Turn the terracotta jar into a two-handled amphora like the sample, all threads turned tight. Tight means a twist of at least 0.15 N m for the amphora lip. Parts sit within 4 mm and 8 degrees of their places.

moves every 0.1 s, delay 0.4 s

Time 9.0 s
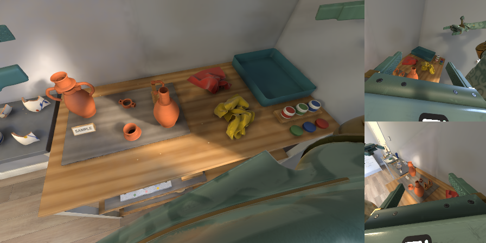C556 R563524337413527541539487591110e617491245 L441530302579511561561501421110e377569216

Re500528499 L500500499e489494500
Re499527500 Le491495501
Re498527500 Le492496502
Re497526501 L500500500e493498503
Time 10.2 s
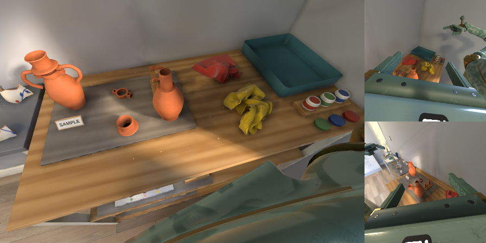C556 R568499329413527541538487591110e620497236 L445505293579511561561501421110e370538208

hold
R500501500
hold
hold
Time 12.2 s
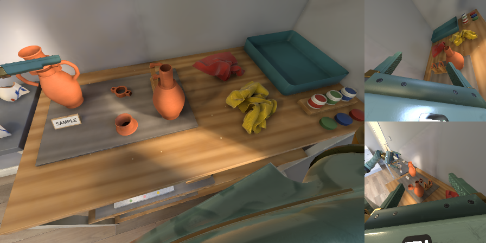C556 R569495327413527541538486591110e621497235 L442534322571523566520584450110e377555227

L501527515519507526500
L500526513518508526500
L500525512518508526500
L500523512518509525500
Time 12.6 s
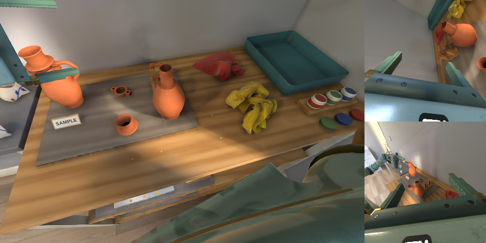C556 R568495327413527541538486591110e621497235 L442546329568530567487595472110e380560231

L500523511518510526500
L500522510517510526500
L500521509517510526500
L500520509517511526500
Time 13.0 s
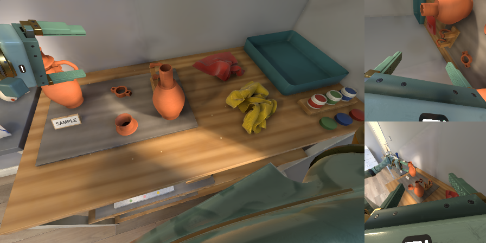C556 R568495327413527541538486591110e621497235 L442558335563537568446584504110e384566235

L500519509517511526500
L500518509516512526500
L499517508516512525500
L499516508516512525500
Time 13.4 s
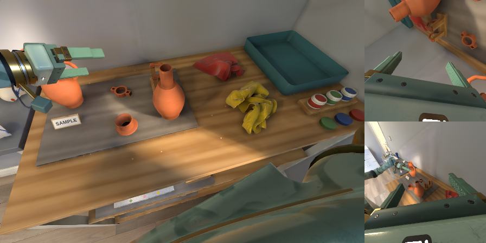C556 R568495327413527541538486591110e621497235 L442566339559542569425560528110e387569237

L499516508516513526500
L499515508515513526500
L498515507515513526500
L499514507515514526500
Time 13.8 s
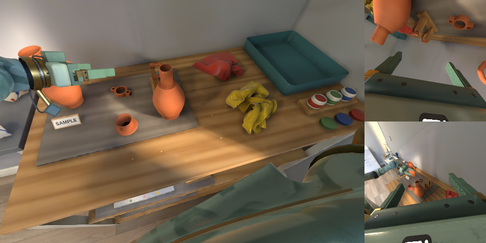C556 R568495327413527541538486591110e621497235 L442574343555547569417520552110e390571239

L499514507514514526500
L498512507514514526500
L498512506514514526500
L498511506514515526500
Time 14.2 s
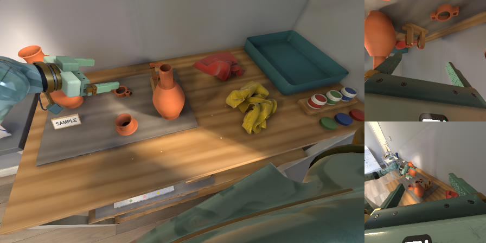C556 R568495327413527541538486591110e621497235 L441581346549551570432472568110e392573242

L498511507514515525500
L498511507513515525500
L498511506513515526500
L498509506513515526500
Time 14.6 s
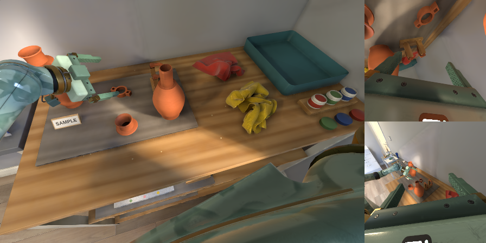C556 R568495327413527541538486591110e621497235 L441586349545554571459442570110e393573243

L498509506513515526500
L498508507512515526500
L498508507512516526500
L497507506512516526500
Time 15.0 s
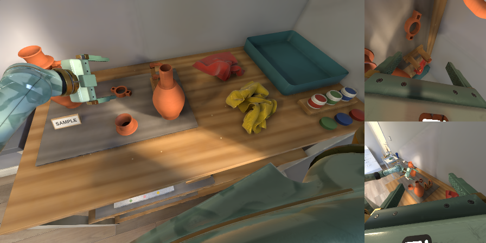C556 R568495327413527541538486591110e621497235 L440592352540557572506420560110e395573245

L497508506511516527500
L497507506511516527500
L498507507511516526500
L497508507511516526500
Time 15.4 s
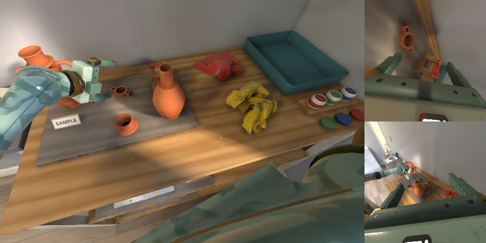C556 R568495327413527541538486591110e621497235 L439595355535558574543420542110e395572247

L497507507511516526500
L497506507510516527500
L498507507510516527500
L498508507509515526500
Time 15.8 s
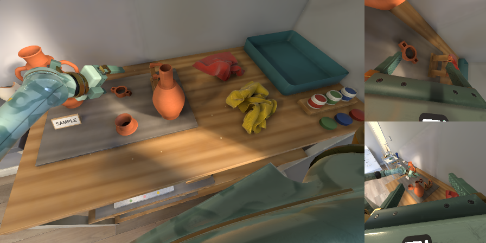C556 R568495327413527541538486591110e621497235 L438598358530558575580442513110e396570249

L498509506508513524500
L498511506506510517500
L500512505504506510500
L500508503
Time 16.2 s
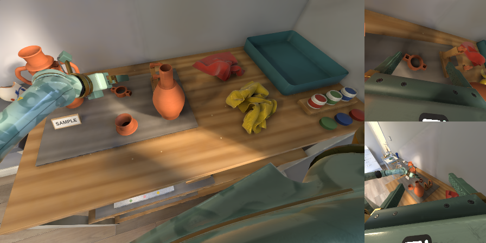C556 R568495327413527541538486591110e621497235 L437602361525558577596477486110e397568251

hold
hold
hold
hold
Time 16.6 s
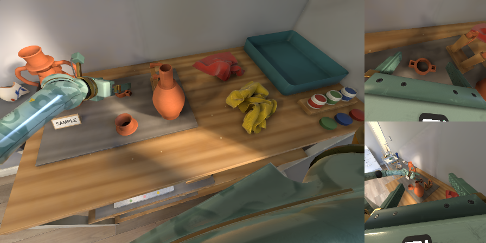C556 R568495327413527541538486591110e621497235 L436606363522557579596500472110e398569253

L501508501
L503516503500500501500
L503520504
L502518505
L501517504
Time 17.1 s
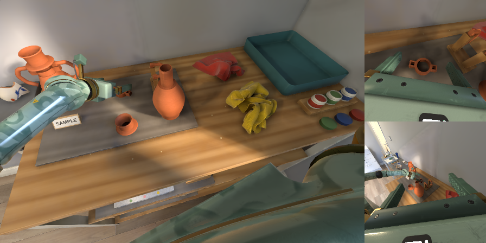C556 R568495327413527541538486591110e621497235 L436607363522557579596500473110e399569253

L502515503
L501509502
hold
hold
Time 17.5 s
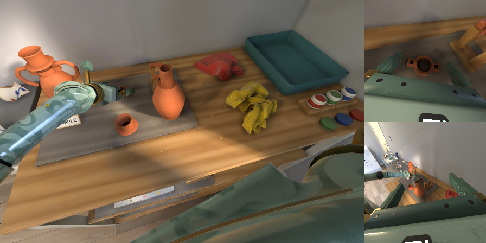C556 R568495327413527541538486591110e621497235 L437614365522558579596501473110e402571254

L500499500500500500460
L500499500500500500460
L501499500500500500460
L501499499500500500490
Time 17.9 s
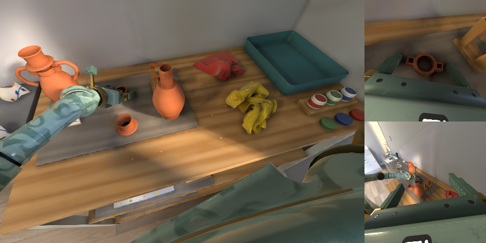C556 R568495327413527541538486591110e621497235 L437618366522558579596501473110e404572255

L500499499500500499490
L499500499500500500490
L500500500
hold
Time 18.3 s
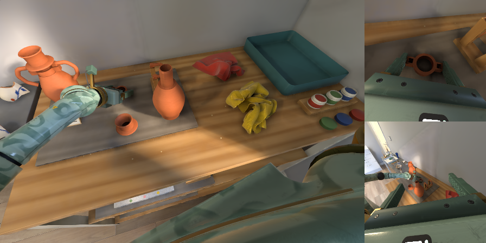C556 R568495327413527541538486591110e621497235 L438618366522558579596501473083e404572255

hold
hold
hold
L500492499
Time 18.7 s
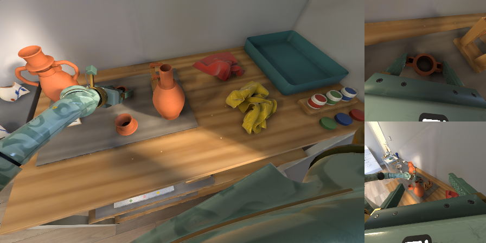C556 R568495327413527541538486591110e621497235 L437618366522558579596501473083e404572255

L500483499
L504473497
L510466494500499499500
L518458490500498500500
L523454486500496500500
L526453484500495500500e500495503
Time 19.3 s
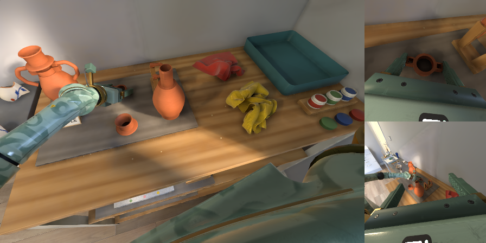C556 R568495327413527541538486591110e621497235 L438614366522558579596501473083e402570255

L527453484500494500500
L529454484500493500500
L529454484500492500500
L531455484500490500500
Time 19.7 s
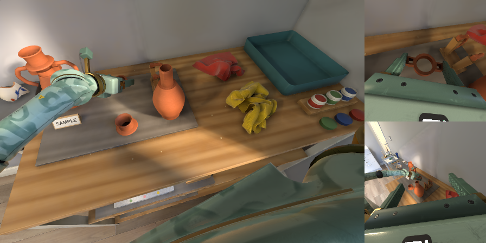C556 R568495327413527541538486591110e621497235 L445597361519558580597501477083e400567255

L532457483499488500500
L536463482499484500500
L540469481500482500500
L544479480500481500500e556496527
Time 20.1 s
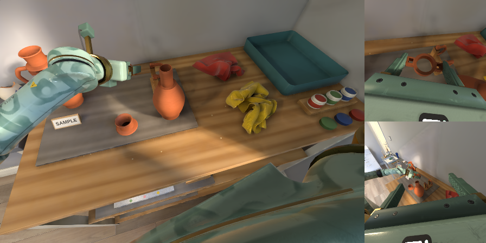C556 R568495327413527541538486591110e621497235 L455580356512557581599501485083e402564258

L546487479499481500500
L541495481500485500500
L533499485500489500500
L520504490500494500500
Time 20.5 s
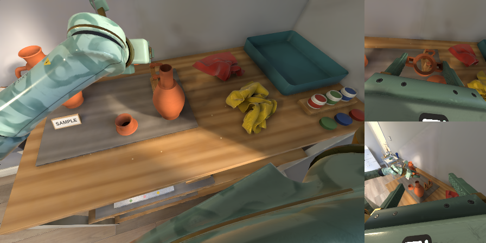C556 R568495327413527541538486591110e621497235 L472563348492557582600500510083e420558272

L510506495
hold
hold
hold
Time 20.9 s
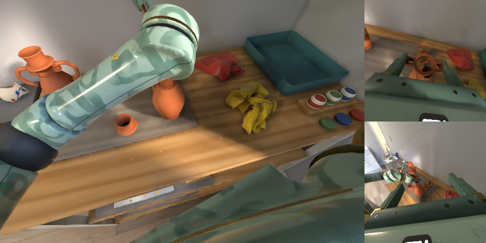C556 R568495327413527541538487591110e620497235 L485561342477558579596500528083e436559276

L500504501
L500507502
L500509501
L500509500
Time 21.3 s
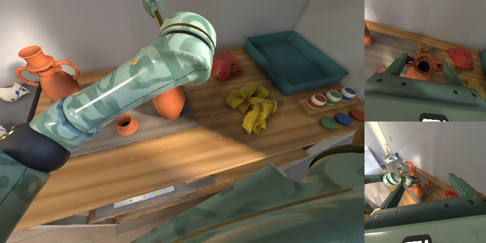C556 R568495327413527541538486591110e621497235 L488563340476558578595500530083e439560276

L500509499
L500511499
L500514500
L500518500
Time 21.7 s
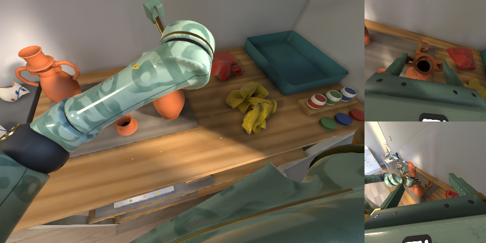C556 R568495327413527541538486591110e621497235 L488566341476558578595500530083e438561275

L500520500
L500519499
L500517499
L500515499
